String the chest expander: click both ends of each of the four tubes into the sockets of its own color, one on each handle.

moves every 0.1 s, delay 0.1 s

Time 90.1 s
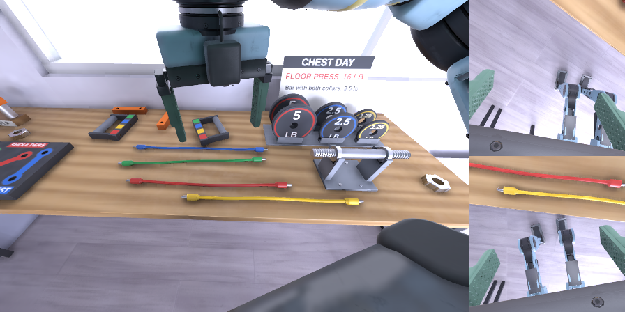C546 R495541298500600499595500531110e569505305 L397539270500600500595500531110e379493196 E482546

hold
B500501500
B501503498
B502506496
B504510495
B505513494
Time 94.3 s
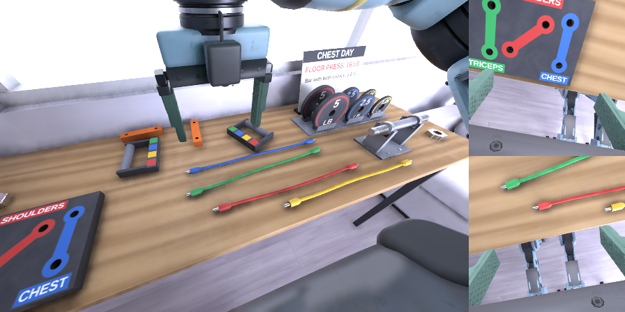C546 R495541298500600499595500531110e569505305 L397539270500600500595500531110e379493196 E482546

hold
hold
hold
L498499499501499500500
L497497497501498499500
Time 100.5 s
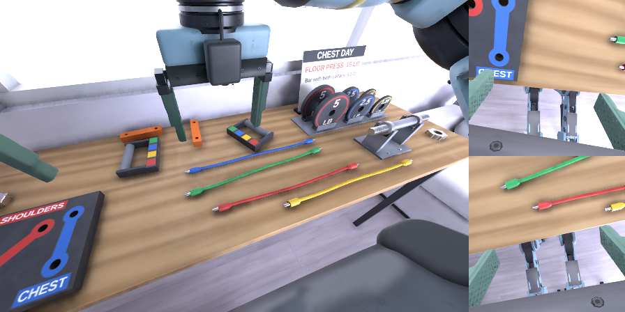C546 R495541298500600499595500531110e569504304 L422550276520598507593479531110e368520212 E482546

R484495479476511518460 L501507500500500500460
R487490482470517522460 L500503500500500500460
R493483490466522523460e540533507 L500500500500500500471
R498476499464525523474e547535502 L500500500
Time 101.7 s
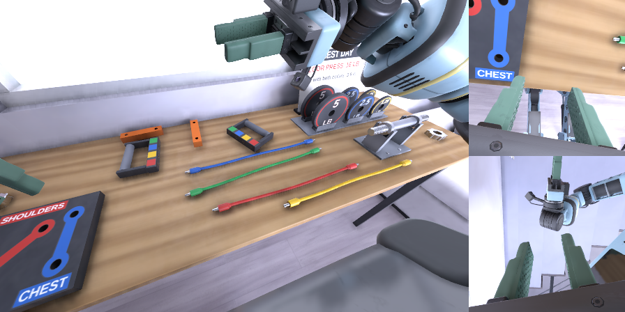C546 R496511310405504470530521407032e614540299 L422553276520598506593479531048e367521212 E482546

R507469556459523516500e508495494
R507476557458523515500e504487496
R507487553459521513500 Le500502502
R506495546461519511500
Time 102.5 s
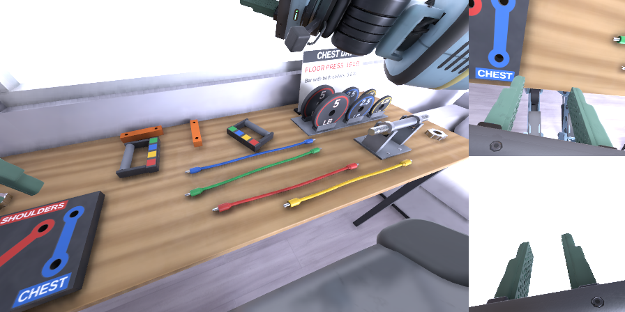C546 R503500352415484550485417447032e617523292 L422553276520598506593479531048e367522212 E482546

R502528509469512499500
R502530505470511498500e491477495
R503535498469511496500e492490501
R504541491467511494500e493499505
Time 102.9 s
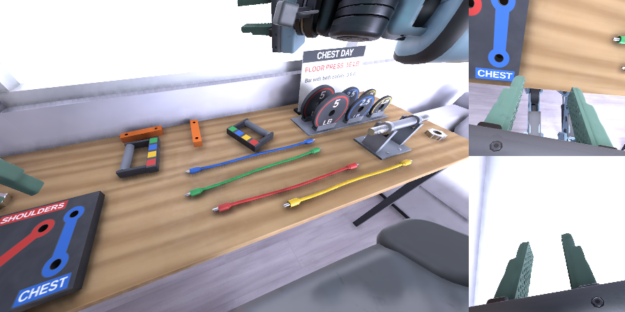C546 R504512357426512566480402495032e614510289 L422553276520598506593479531048e367522213 E482546

R507545482465512492500e493505509
R513552470461514488500e492512513
R522556457457515483500e491515515
R531553447457515479500e490514514
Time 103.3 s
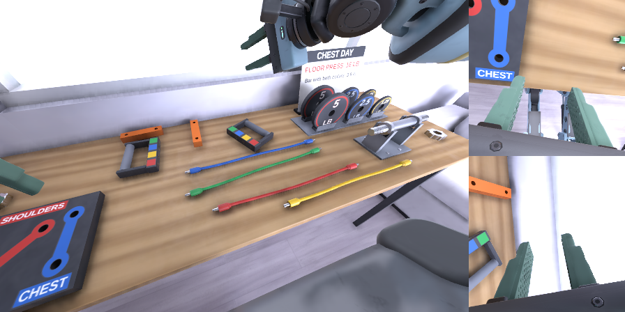C546 R507532349442555560472417549032e611512292 L422553276520598506593479531048e367522213 E482546

R537543442460514476500e490515514
R542532442465511475500e491512511
R542520448470509476500
R535510460478506481500
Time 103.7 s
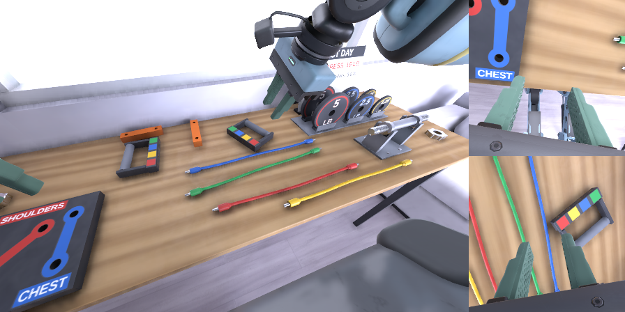C546 R523551325478595523466471589032e608518298 L422553276520598506593479531048e367522212 E482546

R525504474485504486500
R513501488
R503500497498501498500
hold
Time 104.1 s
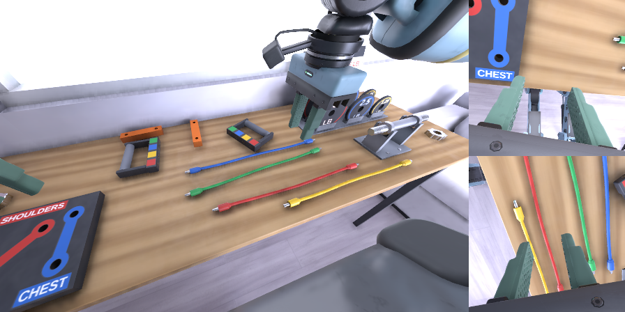C546 R534553313499600501468499595032e607518298 L422553276520598506593479531048e367522212 E482546

hold
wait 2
E512508
E536523
E561539
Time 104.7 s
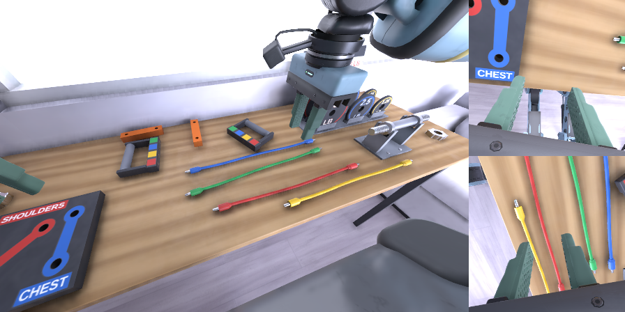C547 R535553312500600500470500595032e608518297 L422553276520598506593479530048e367521214 E482546

E571545
E557536
hold
hold
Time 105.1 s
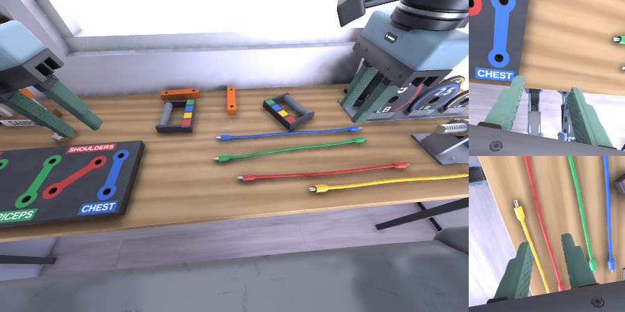C556 R556550302500600500495500600032e622514268 L438549296521598501598479505048e368518250 E497556

hold
hold
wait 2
L500501501
L501505508
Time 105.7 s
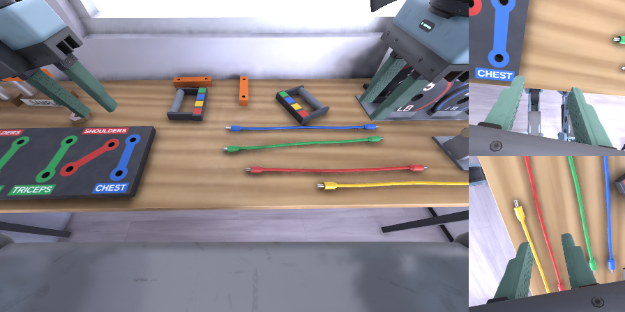C558 R559549300500600501500499600032e624513263 L441549300521598500598479500048e369517257 E500557

L501511516
L501518527500501500500
L501523535
L502527540500501500500e514505520
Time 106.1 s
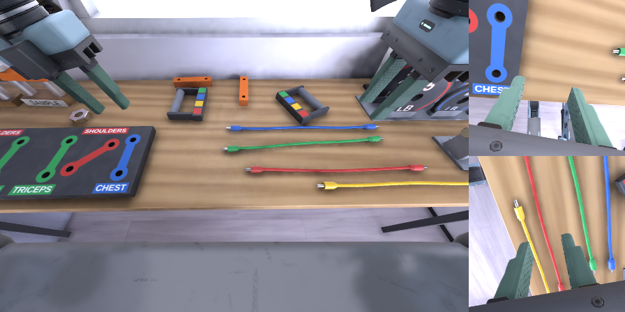C558 R559549300500600501500499600032e624513263 L441555309521598499598479499048e371519261 E500557

L502528542
L502528542501501501500
L502529542
L502529543500501500500
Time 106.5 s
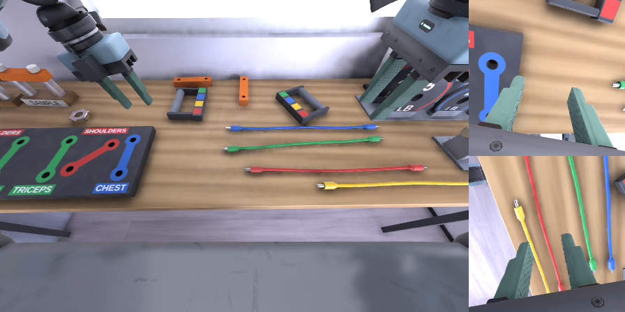C558 R559549300500600501500499600032e624513263 L442567327520598499598480498048e378522270 E500557

L502528542500501500500
L502527541501501500500e525511522
L502524538501501500500e525509520
L501518529501501500500
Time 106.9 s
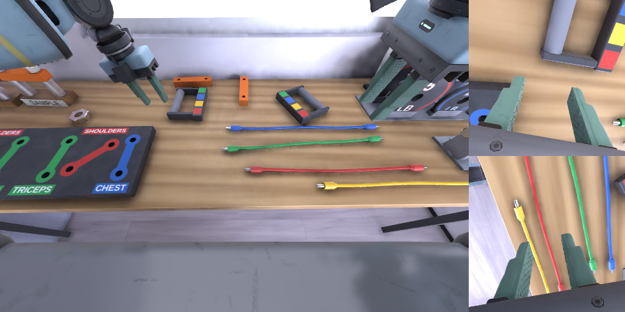C558 R559549300500600501500499600032e624513263 L443578345521598498598479496048e388528280 E500557

L501512519
L501506509
L500501503
hold
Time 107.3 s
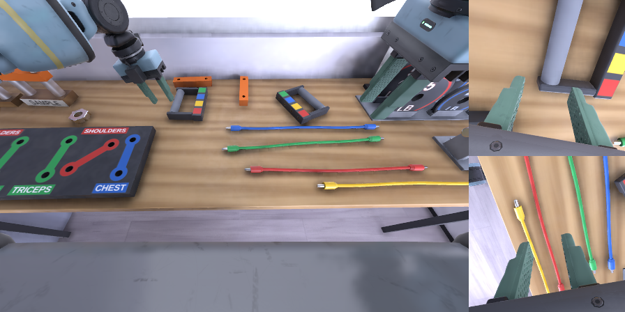C558 R559549300500600501500499600032e624513263 L444583352521598499598479496048e395531285 E500557

hold
L502503507
L504506515
L506511523501499500500
L507515528
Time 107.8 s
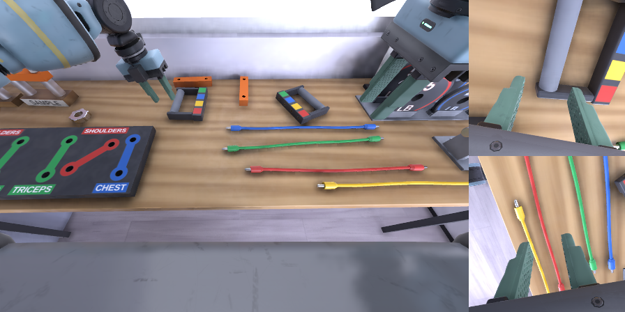C558 R559549300500600501500499600032e624513263 L444584355521598499598479495048e399532287 E500557

L507520522
L507523513
L505521506501499501500
L503516502
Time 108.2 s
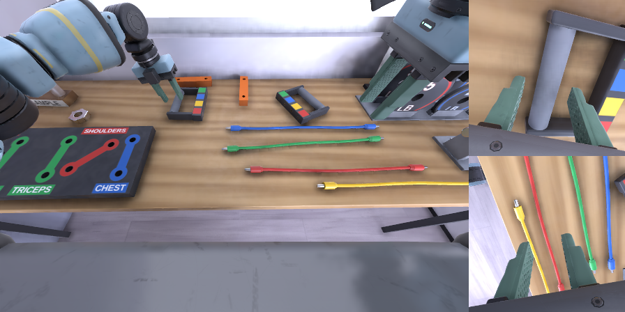C558 R559549300500600501500499600032e624513263 L447592364521598500598479496048e410537292 E500557

L502509500500500500500
hold
hold
hold
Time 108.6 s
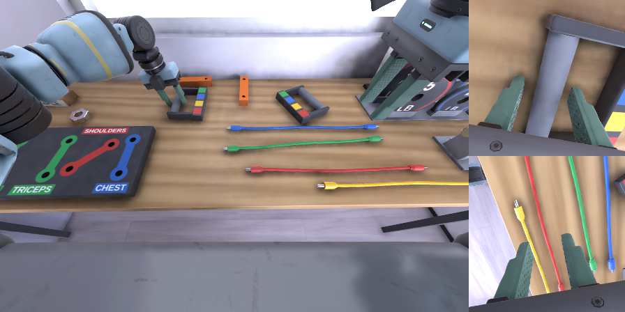C558 R559549300500600501500499600032e624513263 L448597365520598500598480497048e411539293 E500557

L500500500500500500460
L500500500500500500460e500495499
L500500500500500500460e500495499
L500500500500500500470e499499498
hold
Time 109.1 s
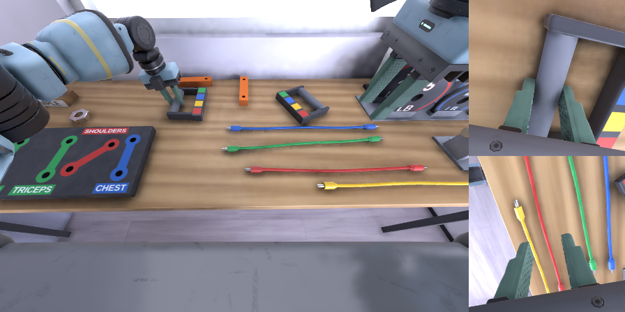C558 R559549300500600501500499600032e624513263 L448597365520598500598480497027e411538293 E500557

L500500500
hold
hold
L500491498
L500480496
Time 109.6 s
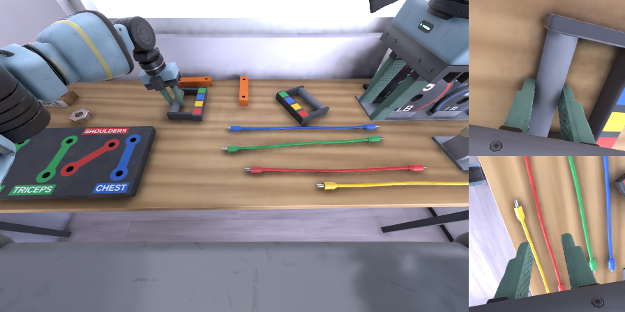C558 R559549300500600500500500600032e624513263 L449597365520598500598480497026e411539293 E500557

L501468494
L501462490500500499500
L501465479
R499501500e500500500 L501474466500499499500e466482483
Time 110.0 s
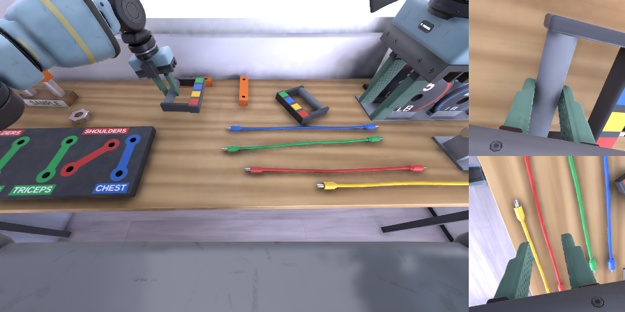C558 R559549300500600500500500600032e624513263 L449583361520598500598480497026e407533291 E500557

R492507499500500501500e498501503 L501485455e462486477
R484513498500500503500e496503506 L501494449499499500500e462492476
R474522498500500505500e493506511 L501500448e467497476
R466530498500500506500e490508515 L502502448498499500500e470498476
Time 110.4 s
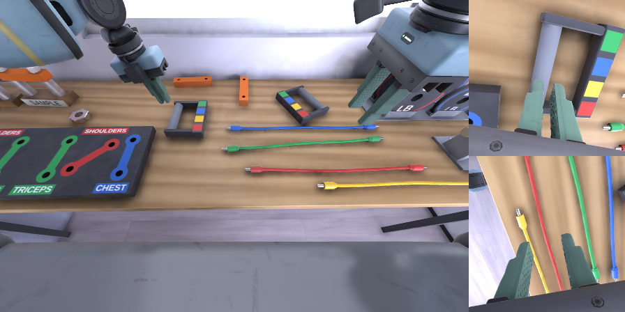C558 R554553299497600500500500600032e623514264 L449578341520598501598480498002e391527282 E500557

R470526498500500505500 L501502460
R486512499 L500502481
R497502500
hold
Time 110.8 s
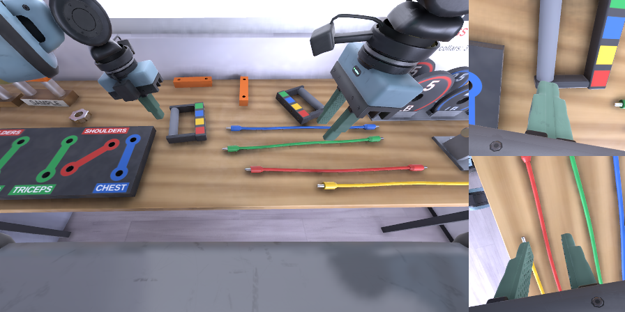C558 R545561299492600500500500600032e620517269 L449578328520598500598480499000e382526275 E500557

hold
L499504505500498500540
R500500500 L499509511501495500540
L499518519501492500540
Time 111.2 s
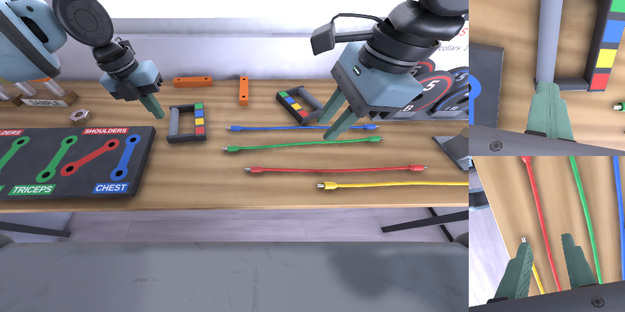C558 R545561299491600500500500600032e620516269 L449579330520598500598480501006e383527276 E500557

L499527524501490499535
L501531520500491499500
L503530512500494500500
L504524506e506506505
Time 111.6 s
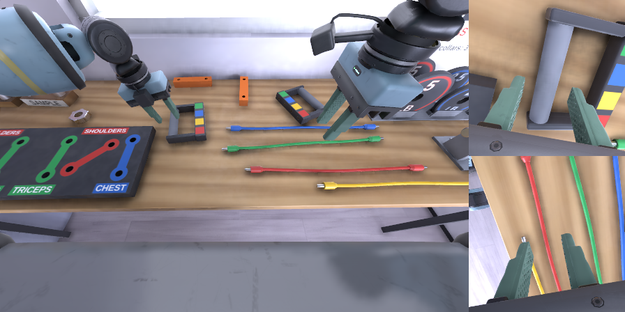C558 R545561299492600500500500600032e620516269 L449591338520598503597479514049e386532279 E500557

L504518502e504504503
L502510501
hold
hold
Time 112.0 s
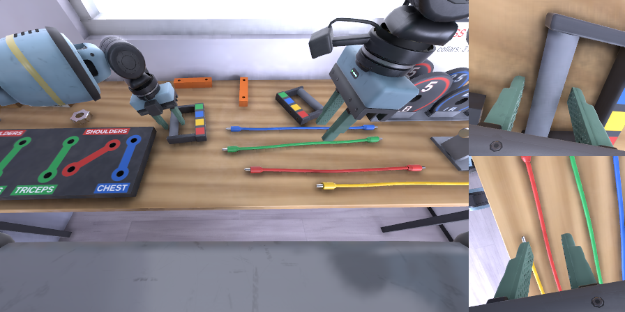C558 R545562299492600500500500600032e620517269 L451598339520598504597480515048e388535281 E500557

hold
L500501500501500500460
L500501500501500500460
L500501500500500499460
L500500500500500499469
hold
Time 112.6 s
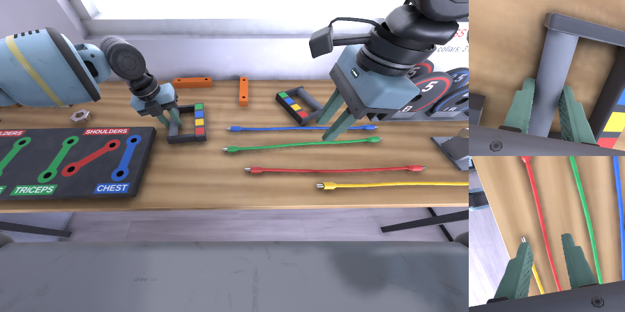C558 R545562299491600500500500600032e620517269 L451598339520598504597479515027e388535281 E500557

hold
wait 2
L500491500
L500480498
L500468496
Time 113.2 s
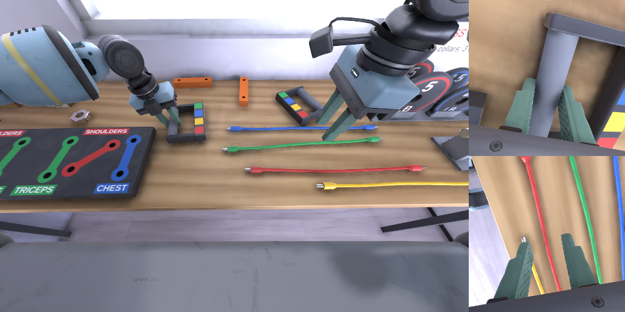C558 R545562299492600500500500600032e620517269 L451596339520598504597479515026e387535280 E500557

R499501499 L500462492500501500500
R494505499500500501500 L500464481500503500500
R487511499500500502500 L499474467499505500500e484486484
R478519498500500504500 L499487457499507500500e481490481
